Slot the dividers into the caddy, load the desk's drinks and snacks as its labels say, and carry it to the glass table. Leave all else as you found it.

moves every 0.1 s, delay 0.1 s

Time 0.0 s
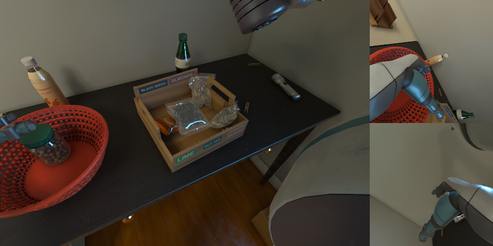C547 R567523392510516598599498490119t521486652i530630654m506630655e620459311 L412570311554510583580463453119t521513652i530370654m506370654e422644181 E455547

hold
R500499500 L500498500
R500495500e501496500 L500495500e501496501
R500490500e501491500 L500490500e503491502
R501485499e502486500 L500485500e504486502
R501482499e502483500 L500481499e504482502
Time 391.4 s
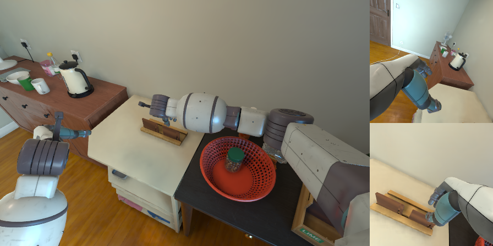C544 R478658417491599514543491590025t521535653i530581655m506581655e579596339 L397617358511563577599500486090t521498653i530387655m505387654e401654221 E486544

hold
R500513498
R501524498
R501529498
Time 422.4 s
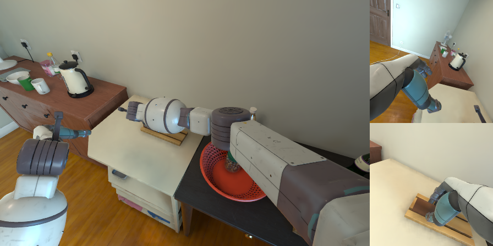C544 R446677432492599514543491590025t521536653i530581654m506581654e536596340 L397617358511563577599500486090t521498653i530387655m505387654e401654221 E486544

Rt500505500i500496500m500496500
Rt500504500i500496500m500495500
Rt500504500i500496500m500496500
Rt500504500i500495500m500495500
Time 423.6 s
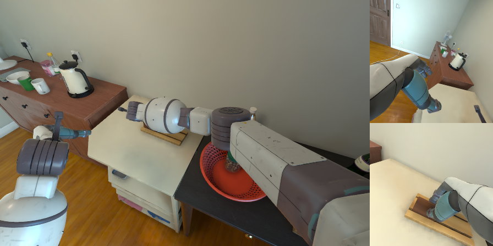C544 R446677432492599514543491590001t521547653i530568654m506568654e536596340 L397617358511563577599500486090t521498653i530387655m505387654e401654221 E486544

Rt503523491i499485494m501492496
hold
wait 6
R500498500
R500493500
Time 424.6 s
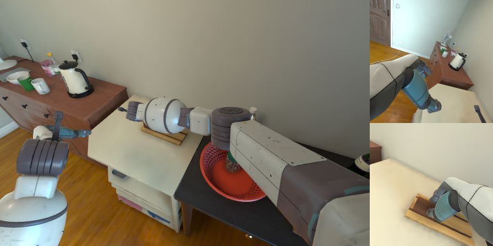C544 R446677432492599514543491590000t521547653i529568654m506568654e536596340 L397617358511563577599500486090t521498653i530387655m505387654e401654221 E486544

R500487500
R500483500
R500476500
R499466500e510484508
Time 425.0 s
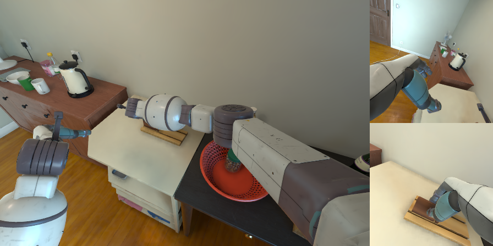C544 R446670432492599514543491590000t521547653i529568654m506568654e539593342 L397617358511563577599500486090t521498653i530387655m505387654e401654221 E486544

R499457500e511479510
R500454500e511478509
R500465500
R499482500
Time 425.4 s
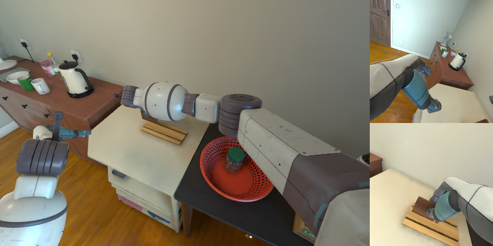C544 R446653432491598515543490590000t521547653i529568654m506568654e543585346 L397617358511562577599500486090t521498653i530387655m505387654e401654221 E486544

hold
hold
R500499501500499500500
hold
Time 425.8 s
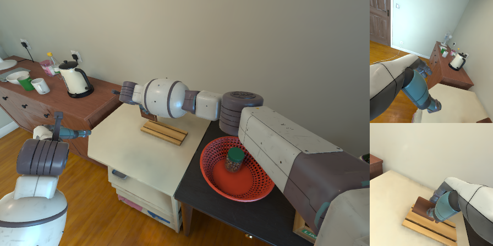C544 R446652432492599514543491590000t521547653i529568654m506568654e543585346 L397617358511563577599500486090t521498653i530387655m505387654e401654221 E486544

hold
R518493487500497500500
R535486475500494500500
R547482469500492501500e573493501
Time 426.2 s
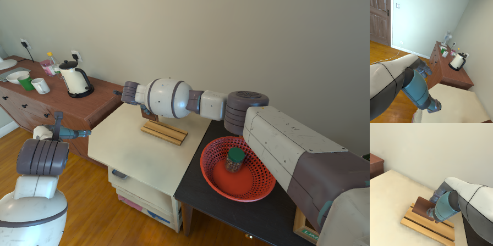C544 R453650427491599514539490592000t521547653i529568654m506568654e555585346 L397617358511563577599500486090t521498653i530387655m505387654e402654221 E486544

R547482468499491501500e569490498
R546482469499491500500e566490494
R544484468499491499500e563491491
R543484469499491500500e562489488
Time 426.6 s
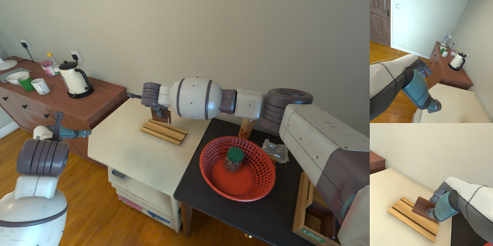C544 R471643415489598514527489596000t521547653i529568654m506568654e581582344 L397617358511563577599500486090t521498653i530387655m505387654e401654221 E486544

R545485470499491500500e561488485
R547486470499491500500e560487482
R548487471499491500500e559487478
R549489472498491500500e559486474
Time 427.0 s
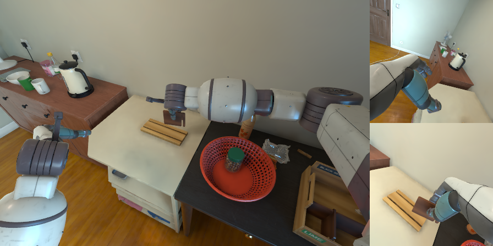C544 R490637403488598513515489598000t521547653i529568654m506568654e606577337 L397617358511563577599500485090t521498653i530387655m505387654e401654221 E486544

R549491473498491500500e558485470
R550495474499491500500e557485466
R551495475499491500500e555485463
R552497476499491500500e554484459
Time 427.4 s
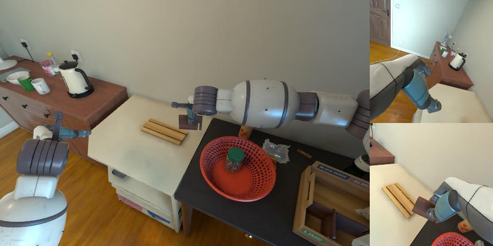C544 R510635393487598511503489599000t521547653i529568654m506568654e629571324 L397617358511562577599500485090t521498653i530387655m505387654e401654221 E486544

R552499477499491501500e551483456
R551499478499491501500e549481453
R551500477499491500500e546480451
R551499478500491500500e542479449
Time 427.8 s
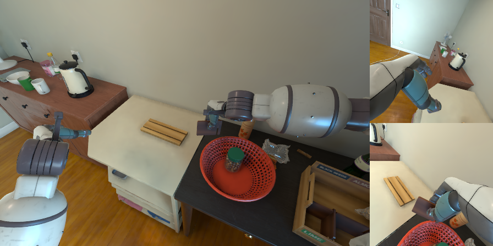C544 R531634384485599509490490599000t521547653i529568654m506568654e649564305 L397617358511563577599500485090t521498653i530387655m505387654e401654221 E486544

R551500478500491501500e538478447
R552500478499491501500
R551499478499492501500
R551499479500492501500
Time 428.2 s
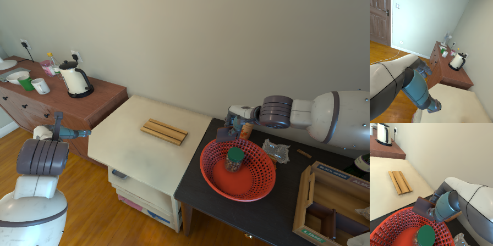C544 R553634375484598507478489597000t521547653i529568654m506568654e663555283 L397617358511563577599500485090t521498653i530387655m505387654e401654221 E486544

R551499479500491500500
R551499478499491500500
R551499478499491501500
R551500479499491501500
